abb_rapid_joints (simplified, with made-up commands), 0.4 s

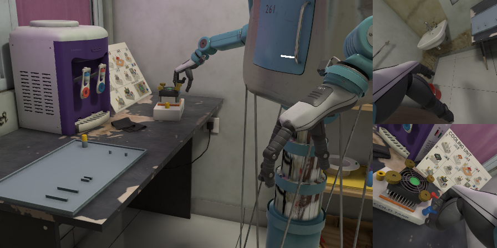R joints -41 28 60 70 75 -41 -33, 50 -720 809, 1 -1 -100, 71 -70 2, 14, tips 16 25 124, 16 65 124, 7 44 74. L joints -21 56 3 134 29 -64 38, 350 341 920, 0 0 -100, -100 0 0, 96, tips 15 12 123, 21 -106 124, 4 -106 125. Torso joints 379. Base. Camera 740 742 1163, -42 -86 -31, -90 43 2
T_ROB_R: MoveAbsJ [-41.0,28.5,60.5,70.2,74.8,-40.6,-32.9], v10, fine, tool0;
T_ROB_R: g_MoveTo 14.2;
T_ROB_R: Set_thumb [15.6,25.3,124.3];
T_ROB_R: Set_index [15.6,65.4,124.3];
T_ROB_R: Set_middle [6.6,43.6,74.4];
T_ROB_L: MoveAbsJ [-21.0,56.0,2.9,133.8,28.6,-63.5,38.2], v10, fine, tool0;
T_ROB_L: g_MoveTo 96.0;
T_ROB_L: Set_thumb [15.2,12.0,123.1];
T_ROB_L: Set_index [21.2,-105.6,124.2];
T_ROB_L: Set_middle [4.1,-106.2,125.3];
Set_torso [379.2];
Set_base [0.0,0.0,0.0];

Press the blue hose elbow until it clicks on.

T_ROB_R: MoveAbsJ [-39.2,29.0,59.2,66.6,75.3,-40.3,-35.1], v40, fine, tool0;
T_ROB_R: g_MoveTo 16.9;
T_ROB_R: Set_thumb [15.6,25.4,124.2];
T_ROB_R: Set_index [14.5,70.9,126.3];
T_ROB_R: Set_middle [6.6,43.7,74.6];
T_ROB_L: MoveAbsJ [-20.5,55.9,2.5,134.1,28.3,-64.2,38.4], v10, fine, tool0;
